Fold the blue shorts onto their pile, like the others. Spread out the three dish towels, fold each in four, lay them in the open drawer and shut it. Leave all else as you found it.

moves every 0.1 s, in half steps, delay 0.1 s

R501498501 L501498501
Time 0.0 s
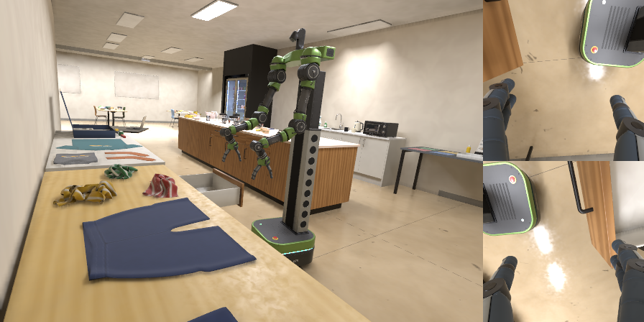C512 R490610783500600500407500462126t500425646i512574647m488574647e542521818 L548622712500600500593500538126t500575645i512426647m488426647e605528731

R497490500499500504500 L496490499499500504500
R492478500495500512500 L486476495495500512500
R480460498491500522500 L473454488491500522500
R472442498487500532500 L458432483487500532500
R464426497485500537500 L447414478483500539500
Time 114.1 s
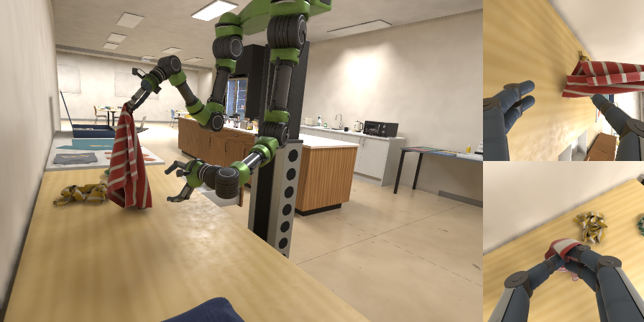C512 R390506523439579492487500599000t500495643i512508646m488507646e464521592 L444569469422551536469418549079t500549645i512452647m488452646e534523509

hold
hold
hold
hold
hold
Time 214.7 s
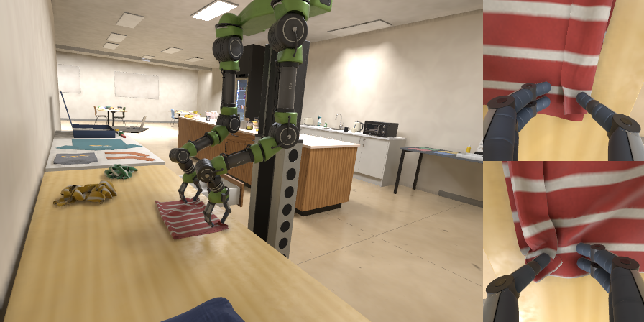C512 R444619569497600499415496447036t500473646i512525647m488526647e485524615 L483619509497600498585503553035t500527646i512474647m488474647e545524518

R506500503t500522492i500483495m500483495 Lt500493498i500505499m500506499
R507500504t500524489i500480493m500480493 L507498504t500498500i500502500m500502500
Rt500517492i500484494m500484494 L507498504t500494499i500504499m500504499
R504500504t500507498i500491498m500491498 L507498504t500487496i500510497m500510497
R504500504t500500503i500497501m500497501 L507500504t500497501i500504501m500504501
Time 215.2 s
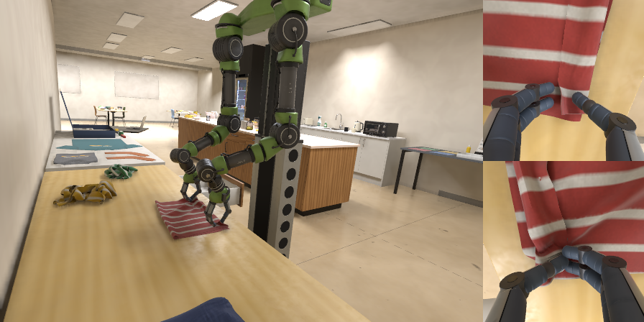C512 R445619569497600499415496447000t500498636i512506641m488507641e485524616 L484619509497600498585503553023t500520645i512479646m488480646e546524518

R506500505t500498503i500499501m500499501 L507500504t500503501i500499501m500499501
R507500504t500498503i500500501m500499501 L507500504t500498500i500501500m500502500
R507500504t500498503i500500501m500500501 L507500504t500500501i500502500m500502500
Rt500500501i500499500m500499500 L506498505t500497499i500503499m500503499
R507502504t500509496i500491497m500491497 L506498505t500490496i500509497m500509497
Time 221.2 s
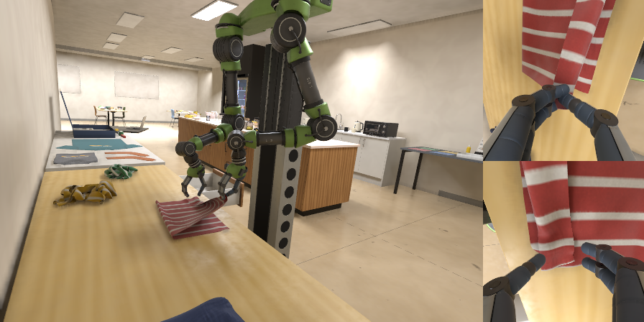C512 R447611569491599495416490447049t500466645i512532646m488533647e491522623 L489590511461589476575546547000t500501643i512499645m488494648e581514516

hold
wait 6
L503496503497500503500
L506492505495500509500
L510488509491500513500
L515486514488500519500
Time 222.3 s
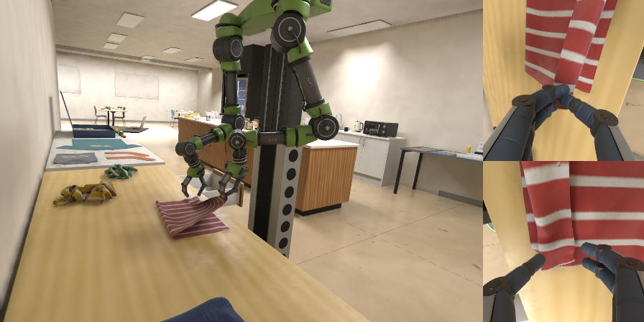C512 R447611569491599495416490447049t500466645i512532646m488533647e491522623 L489589511458587474574549547000t500501643i512499645m488494648e583513515

L516484515485500522500
L516484515486500525500
L516482515486500525500
L516482515486500525500
L518482516484500523500
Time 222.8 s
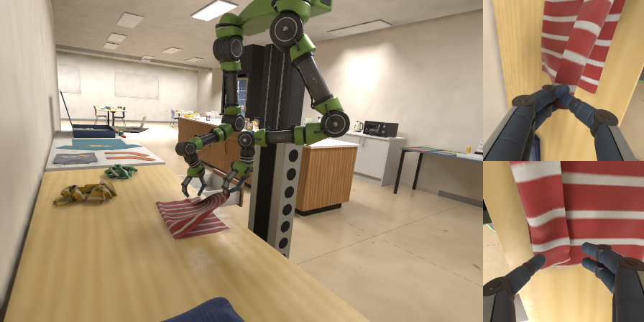C512 R447611569491599495416490447049t500466645i512532646m488533647e491522623 L492586513446577466565564541000t500501643i512499645m488494648e589508501

L515482516485500522500
L512486514487502520500
L509488511491500516500
L506492508495500512500
L504496504497500506500
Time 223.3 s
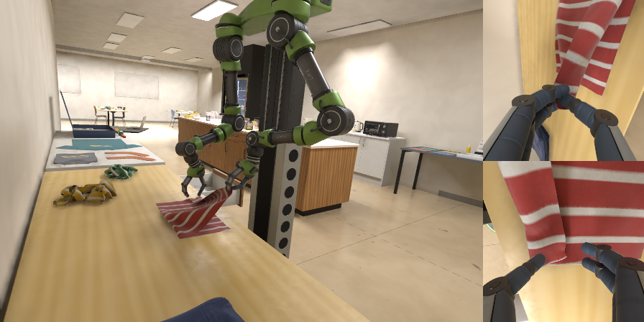C512 R447611569491599495416490447049t500466645i512532646m488533647e491522623 L494583516436566460556575535000t500501643i512499645m488494648e582505479

L503498503
hold
hold
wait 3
R507492495499500501500t500498500i500502500m500501500
R515484487497500503500t500496500i500504500m500504500
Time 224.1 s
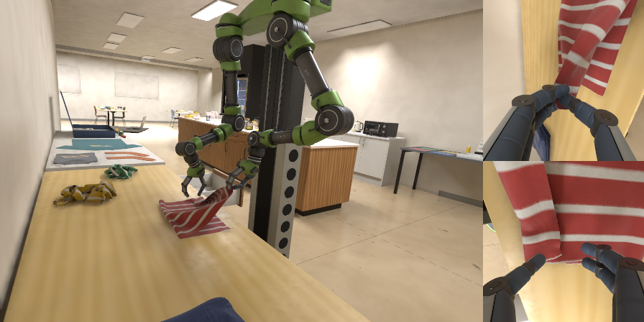C512 R447611569491599495416490447049t500466645i512532646m488533647e491522623 L495583516435565459555576534000t500501643i512499645m488494648e579505476

R526474475496500504500
R534468466496500504500t500496500i500504500m500504500
R541468459496500504500t500497500i500503500m500503500
R548474454496500504500t500496500i500504500m500504500
R549480450496500504500
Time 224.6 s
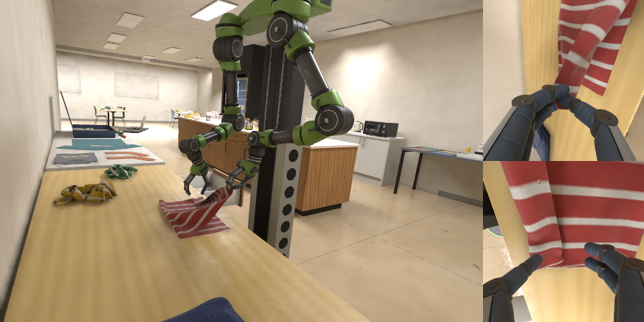C512 R452607564488599493416487447059t500461645i512537646m488537647e490522626 L495583516435565459555576534000t500501643i512499645m488494648e579505476

R547486448t500497500i500503500m500503500
R542488454497500503500
R534492463t500499500
R523494478
hold
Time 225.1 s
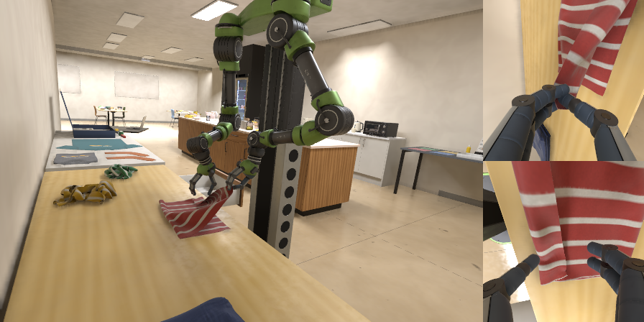C512 R460604554485599492416483448066t500458645i512541646m488541647e486522626 L495583516435565459555576534000t500501643i512499645m488494648e579505476

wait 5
R499500501
hold
hold
R499500501
hold
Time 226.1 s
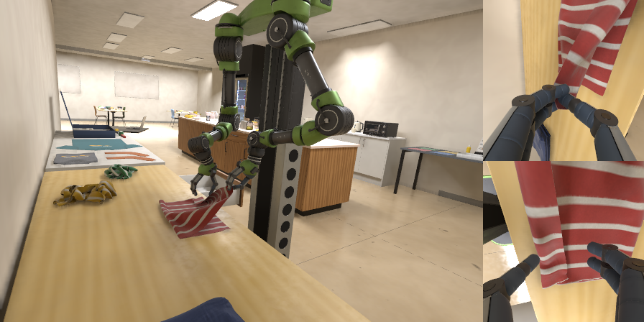C512 R462603553485599491416483448066t500458645i512541646m488541647e485522626 L495583516435565459555576534000t500501643i512499645m488494648e579505476

hold
R501508501496500496500t500501500
R503520503491498489500i500499500m500499500
R505536507485496481500t500505500i500496500m500497500
R506546508480496474500t500501500i500499500m500499500
R507552510483496477500m500499500
R507550507t500499500
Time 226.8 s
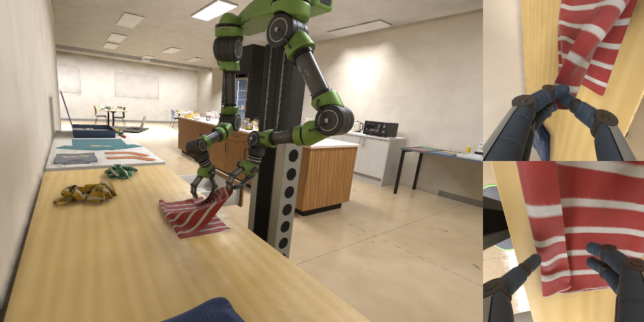C512 R462609553496599484416488447062t500461645i512539646m488539647e487522625 L495583516435565459555576534000t500501643i512499645m488494648e579505476

R506546505497498492500
R506542505500500494500t500501500i500499500
R512532511500500497500m500499500
R519520515i500500501
R525508520499500501500t500504500i500497500m500497500
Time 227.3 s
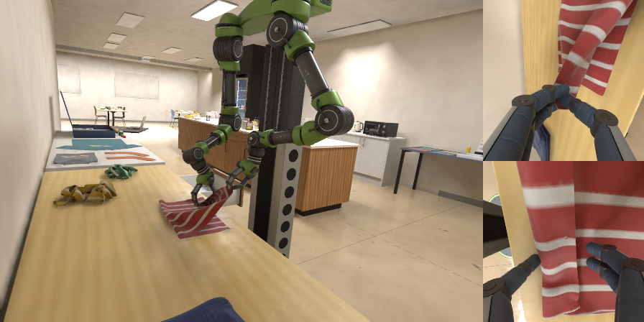C512 R464617554502598481416491447061t500460645i512539646m488539647e487523623 L495583516435565460555576535000t500501643i512499645m488494648e579505476

R529502524497500503500t500503500m500497500
R527498527493500510500t500505499i500496499m500496499
R520494529491500516500t500512498i500491499m500490499
R513492528488500519500t500502500i500498500m500498500
R508490524488500519500t500498501
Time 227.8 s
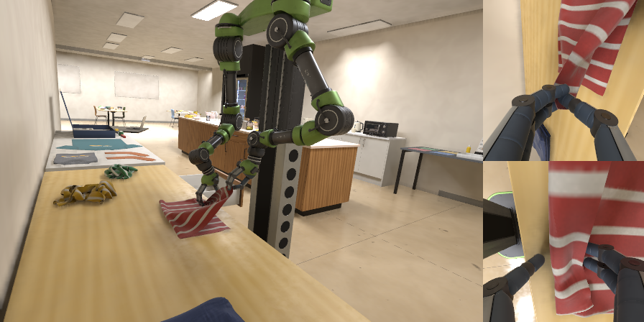C512 R469617559496597478416485447045t500470644i512532646m488532646e490521632 L495583516435565459555576534000t500501643i512499645m488494648e579505476

R503492514489500515500t500495501
R500496508
R500498503
hold
hold
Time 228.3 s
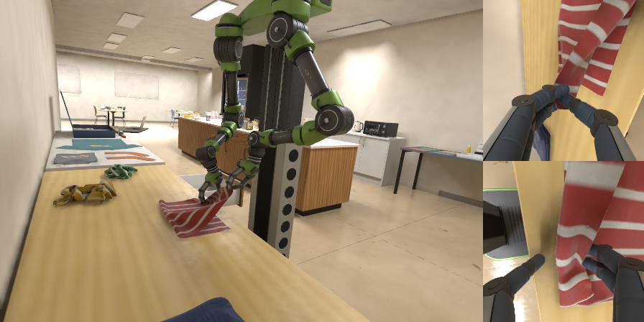C512 R469616561489596473418476448051t500465645i512534646m488534646e491519638 L495583516435565459555576534000t500501643i512499645m488494648e579505476

R500506494508500488500t500501500i500499500m500499500
R501512490515500478500i500500501
R505512491516500477500t500504500i500497500m500497500
R511508500t500502500i500498500m500498500
R515504511t500505499i500496499m500496499
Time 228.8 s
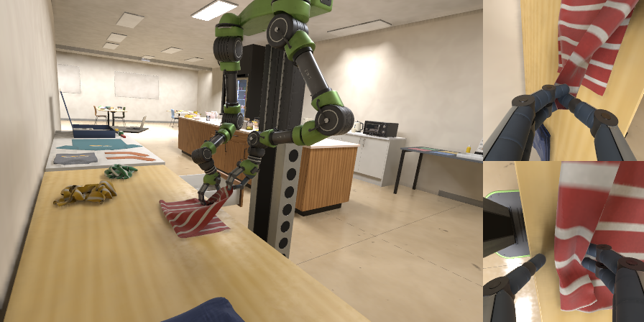C512 R470618560498598479416486447048t500467645i512532647m488532646e490521632 L495583516435565459555576534000t500501643i512499645m488494648e579505476

R515500519501500501500t500500501i500499500m500500501
R510496525500502508500t500503500i500497500m500497500
R503494527498502514500t500499500i500499500m500499500
R498494520m500499500
Rt500499500
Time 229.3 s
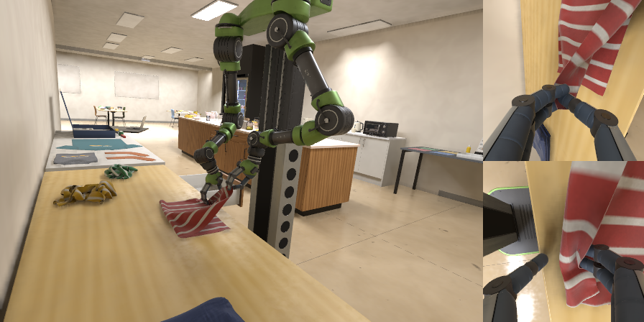C512 R472618564495598480416485448043t500470645i512530646m488530646e490520635 L495583516435565459555576534000t500501643i512499645m488494648e579505476

hold
hold
hold
hold
R500490503
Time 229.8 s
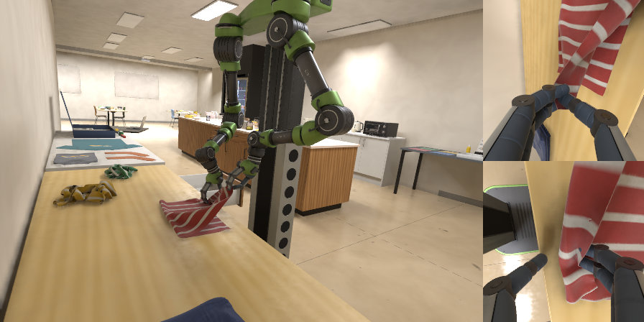C512 R471617564493598479416483448044t500469645i512529646m488530647e490519637 L495583516435565459555576534000t500501643i512499645m488494648e579505476

R499482504t500504499i500497499m500496499
R499476507t500503500i500497500m500497500
R498474509t500505499i500496500m500495499
R498474509500500503500t500514496i500490498m500489497
R497472506499500504500t500504501i500496501m500496501
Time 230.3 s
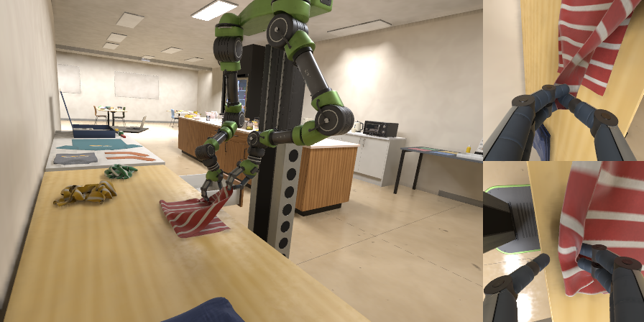C512 R471614565493598479416483448035t500473644i512526646m488526646e491519638 L495583516435565459555576534000t500501643i512499645m488494648e579505476

R496472504497500506500t500499501i500500501m500501501
R496472504496500504500t500504500i500496500m500496500
Rt500499501i500501500m500501500
Rt500504499i500496499m500496499
R499496501t500497501i500501501m500501501
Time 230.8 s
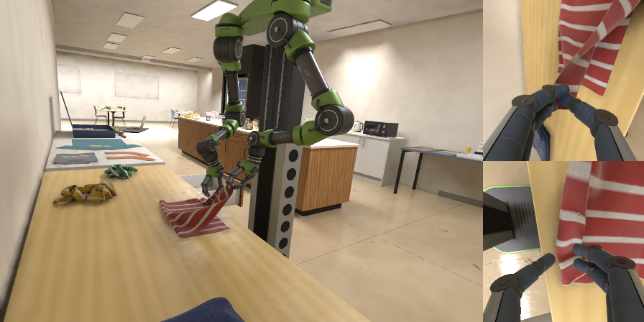C512 R470609566490597477417480448025t500479645i512521646m488521646e493517642 L495583516435565459555576534000t500501643i512499645m488494648e579505476

Rm500501501
hold
hold
hold
hold
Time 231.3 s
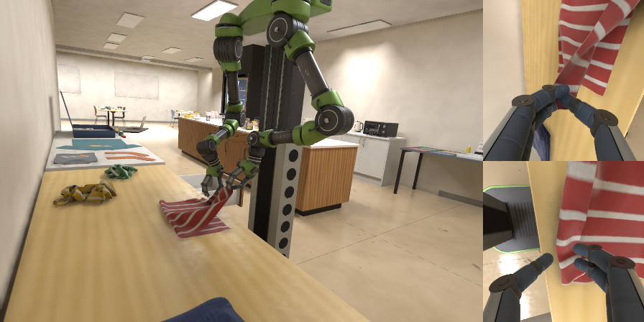C512 R470609566490597477417480448028t500477645i512522647m488522647e493517642 L495583516435565459555576534000t500501643i512499645m488494648e579505476

hold
hold
hold
hold
hold
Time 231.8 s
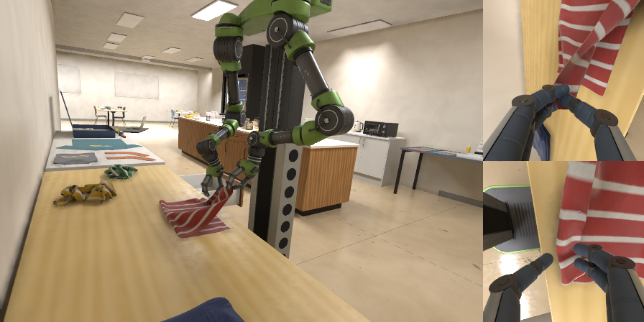C512 R470609566490597477417480448028t500477645i512522647m488522647e493517642 L495583516435565459555576534000t500501643i512499645m488494648e579505476

hold
R497500497t500498500i500502500m500503500
R496500496503500497500t500496500i500504500m500504500
R493500490504500496500t500493500i500507500m500507500
R490500488505500491500t500496500i500504500m500503500
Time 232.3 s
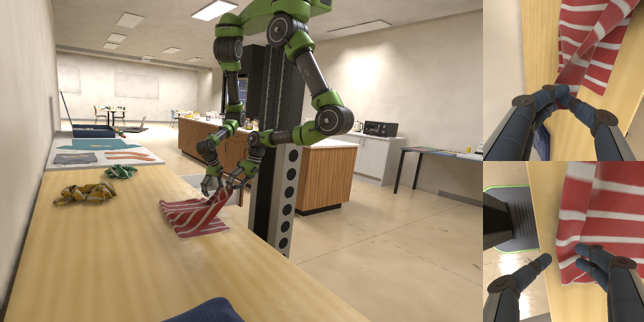C512 R470609566491597478417480448033t500474645i512524647m488524647e493517642 L495583516435565459555576534000t500501643i512499645m488494648e579505476

R487500485507500490500t500492500i500508500m500508500
R485502484507500490500t500497500i500504500m500504500
R485502484507500490500t500491500i500509500m500510500
R487500485507500490500t500497500i500503500m500504500
R488500486507500490500t500492500i500508500m500508500
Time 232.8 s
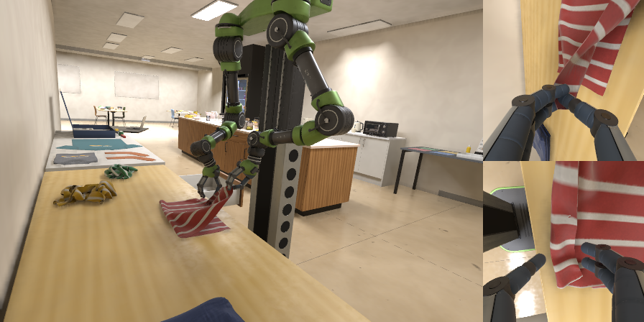C512 R468609563497598482416488447052t500465645i512534647m488534647e492520635 L495583516435565459555576534000t500501643i512499645m488494648e579505476

R491500489
R495500493504500496500
hold
hold
R499500501
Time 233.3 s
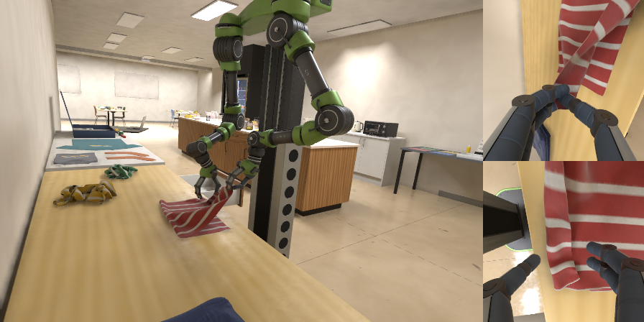C512 R466609561501599485415493447064t500459645i512540647m488540647e491521630 L495583516435565459555576534000t500501643i512499645m488494648e579505476

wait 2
R503508494491500495500t500501500i500499500m500499500
R508516488484498488500
R512522484479498484500t500504500i500497500m500497500
R513524482477498481500t500503500
R512524484477498484500t500507499i500495499m500495499
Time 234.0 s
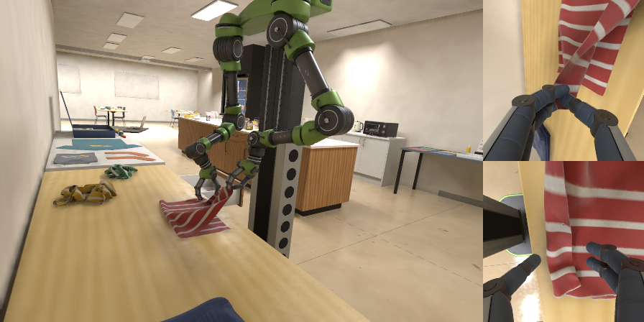C512 R467611560506598479415494447062t500460645i512539647m488539647e491521629 L495583516435565459555576534000t500501643i512499645m488494648e579505476

R511524488480498487500t500503500m500497500
R510524495485500489500t500505499i500495499m500495499
R510520501491500492500t500512498i500490499m500490499
R509512505494500495500t500501500i500499500m500499500
R510504507t500508499i500494499m500494499
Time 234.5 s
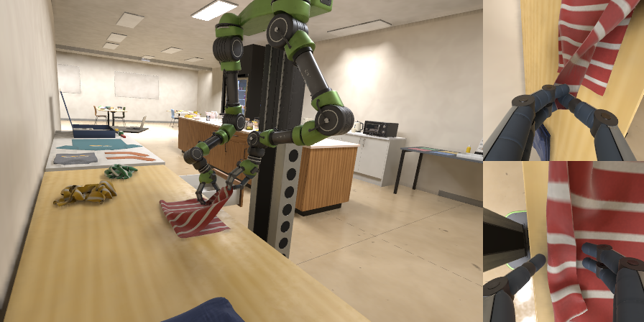C512 R469616557515593467415495447046t500469644i512531646m488532646e492522627 L495583516435565459555576534000t500501643i512499645m488494648e579505476

R510498507500500497500t500499502i500499501m500499501
R510496507t500504500i500496500m500496500
R509496508t500500501i500499501m500498501
R505494507t500505499i500497499m500497499
R502494504t500513496i500490498m500490498
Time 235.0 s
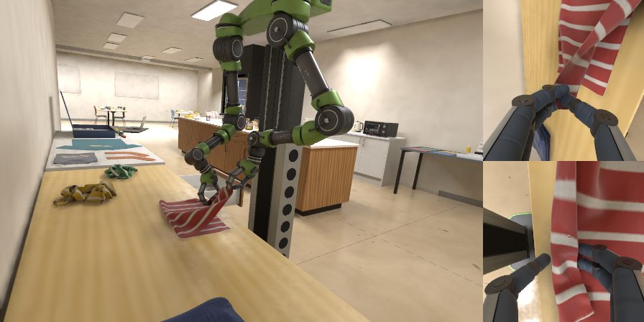C512 R471616558517593467415496447037t500474645i512527646m488527646e493521627 L495583516435565459555576534000t500501643i512499645m488494648e579505476

R500492503t500504500i500496500m500496500
R499492501t500501502i500498501m500497501
R496490502t500499502i500498501m500498501
Rt500502501i500497501m500496501
R494492500t500504500i500496500m500496500
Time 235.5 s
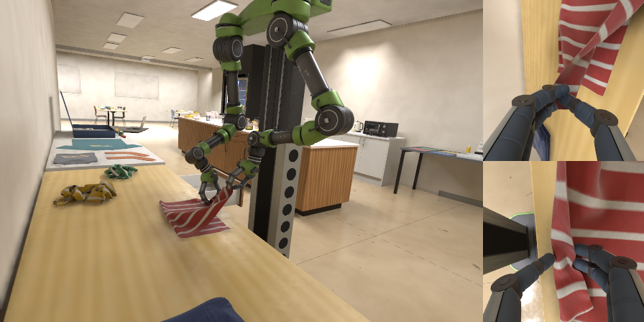C512 R472614559517593467415496447025t500480645i512522646m488521646e493521628 L495583516435565459555576534000t500501643i512499645m488494648e579505476

R497492500t500504500i500496500m500495500
R496492499i500495500m500495500
Ri500499500m500499500
Rt500512496i500491497m500491497
Rt500521491i500485494m500484494
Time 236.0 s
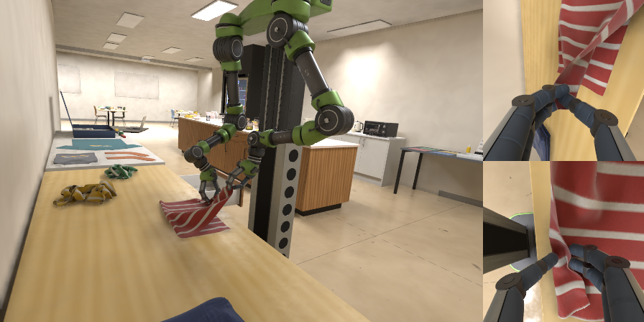C512 R471613559517593467415496447014t500484645i512516646m488515647e494521628 L495583516435565459555576534000t500501643i512499645m488494648e579505476

Rt500522488i500482492m500482492
Rt500517490i500485494m500485493
Rt500516491i500486494m500486493
hold
hold
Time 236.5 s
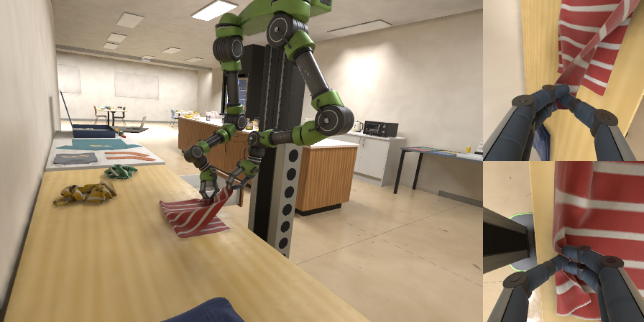C512 R471613558517593467415496447000t500498640i512506643m488505643e494521628 L495583516435565459555576534000t500501643i512499645m488494648e579505476

Ri500486494m500486494
hold
hold
Rt500516490m500486493
Ri500486493
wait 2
R499492501499500507500 L499498499
R496482502498502514500 L498498496
R493468502495502526500 L494498492
R490458502494504536500 L494498489
R487450502495504541500 L492496488
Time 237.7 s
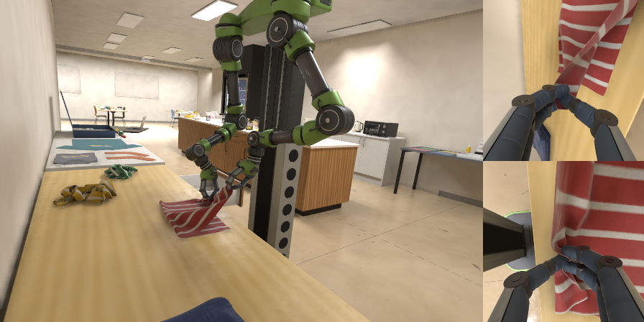C512 R470611558511593466415491448000t500497640i512506644m488505644e495520631 L494583515435565460555576534000t500501643i512499645m488494648e580505477

R486448501492506544500 L491496486
R486446501493506546500 L491496486
R484446499492506544500 L489496485
R480442495492506544500m500486493 L484494482
R473438488492506541500 L478488480
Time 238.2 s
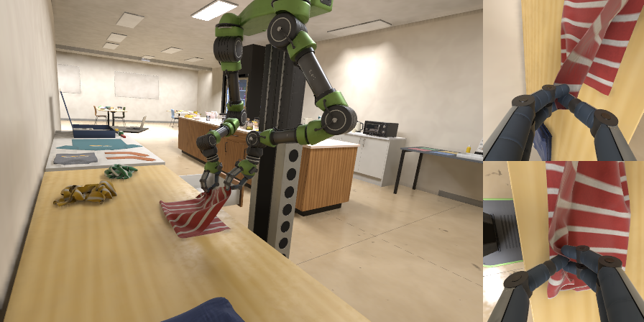C512 R466600558479590463421462452000t500497640i512505643m488505643e493515648 L492582512435565460555576534000t500501643i512499645m488494648e587504485

R465434482492508541500 L471482476
R461430478492510539500 L466476472
R458428475492510539500 L462474468
R454428474493510537500 L459472468
R454428474493510537500 L459472468
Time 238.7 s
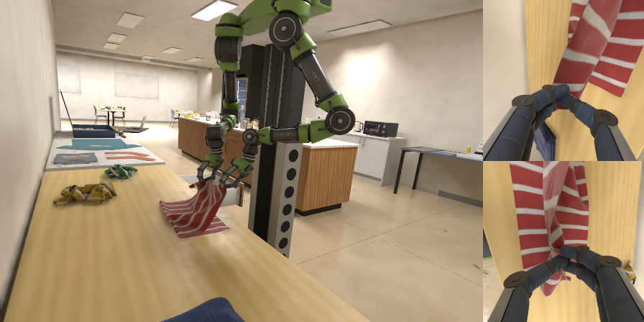C512 R458587555454579460432440458000t500497640i512505643m488504643e485513653 L486578507435565460555576535000t500501643i512499645m488494648e592506502

R452430472493510534500 L457472466
R448436468494508527500 L452470464500500497500
R440446464 L444468460501498496500
R435454459500504506500 L437466459503498494500
R430458458503502500500 L434464456504500493500
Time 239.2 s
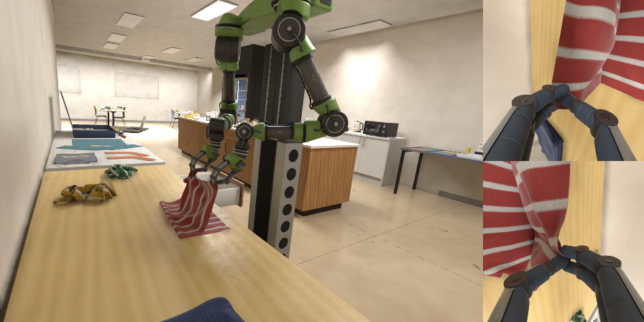C512 R448574549438568461442427464000t500498640i512504643m488504643e485515648 L477572500436566460556575535000t500501643i512499645m488494648e586511516

R429458454503500497500 L434464456504500493500
R427458455503500497500 L433464455504500493500
R427462455503500497500 L433466455504500493500
R427464455504500496500 L431468453504500493500t500477485
R426472454504502496500 L430472452504500493500
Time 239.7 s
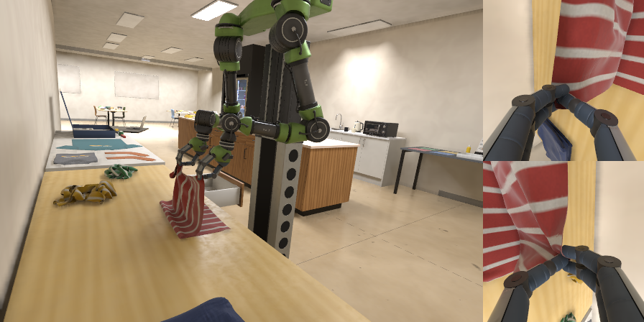C512 R434566540439570462441429463000t500498640i512504643m488504643e489521633 L464566492439570462559572537000t500501643i512499645m488494648e570518522

R424476452504502496500 L426478451505498494500
R421482452503500494500 L424482450505498494500
R423484454503500494500 L424484452
R435486459503500494500 L436486457501500496500
R449488467 L449488467501500496500
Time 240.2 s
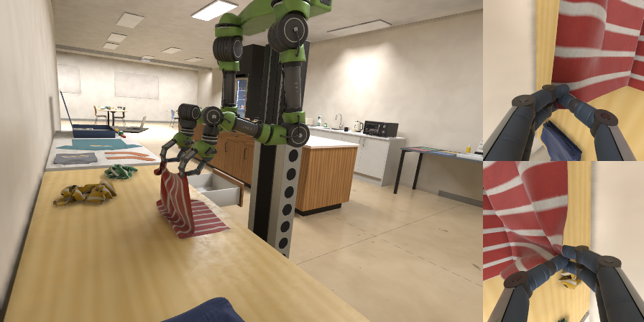C512 R418562531442573464438432461000t500498640i512504643m488504643e483524616 L449562483443573464562568540000t500501643i512499645m488494648e550523520

R469492480 L469492480
hold
hold
hold
hold
